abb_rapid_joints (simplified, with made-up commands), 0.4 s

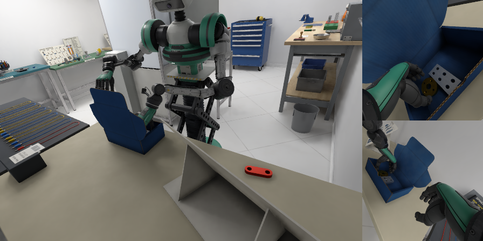R joints -4 53 8 130 60 -54 -1, 456 -231 974, 28 17 -94, 82 47 33, 36, tips 15 21 124, 21 72 125, 4 73 125, -13 73 121, -28 75 109. L joints 32 20 -37 100 18 -74 25, 532 70 845, 0 0 -100, -97 26 0, 59, tips 15 -10 125, 21 -84 126, 4 -83 125, -13 -84 122, -26 -83 111. Torso joints 282. Base. Camera 1019 653 1333, -69 -52 -51, -54 83 -11
T_ROB_R: MoveAbsJ [-4.4,52.8,7.6,130.2,60.0,-53.6,-1.3], v10, fine, tool0;
T_ROB_R: g_MoveTo 36.5;
T_ROB_R: Set_thumb [15.1,21.1,124.2];
T_ROB_R: Set_index [20.7,72.3,125.4];
T_ROB_R: Set_middle [3.8,72.9,124.9];
T_ROB_R: Set_ring [-12.6,73.2,121.5];
T_ROB_R: Set_little [-27.6,75.3,109.1];
T_ROB_L: MoveAbsJ [31.6,20.4,-37.0,99.6,17.9,-74.4,24.9], v10, fine, tool0;
T_ROB_L: g_MoveTo 58.6;
T_ROB_L: Set_thumb [15.2,-9.9,124.5];
T_ROB_L: Set_index [21.3,-83.9,125.6];
T_ROB_L: Set_middle [3.6,-83.0,125.3];
T_ROB_L: Set_ring [-12.6,-84.4,122.0];
T_ROB_L: Set_little [-26.3,-82.8,110.9];
Set_torso [281.6];
Set_base [0.0,0.0,0.0];

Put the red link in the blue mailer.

T_ROB_R: MoveAbsJ [-4.4,52.8,7.6,130.3,60.0,-53.7,-1.2], v10, fine, tool0;
T_ROB_R: g_MoveTo 36.8;
T_ROB_R: Set_thumb [14.9,21.8,124.0];
T_ROB_R: Set_middle [3.8,72.8,124.9];
T_ROB_R: Set_ring [-12.6,73.1,121.5];
T_ROB_R: Set_little [-27.7,74.7,109.1];
T_ROB_L: MoveAbsJ [36.7,21.1,-33.1,107.6,21.8,-87.4,25.3], v300, fine, tool0;
T_ROB_L: g_MoveTo 56.0;
T_ROB_L: Set_thumb [15.2,-11.5,124.5];
T_ROB_L: Set_index [21.3,-82.5,125.5];
T_ROB_L: Set_middle [3.6,-81.2,124.8];
T_ROB_L: Set_ring [-12.7,-84.0,122.0];
T_ROB_L: Set_little [-27.5,-85.4,109.2];
Set_base [0.1,0.0,0.0];
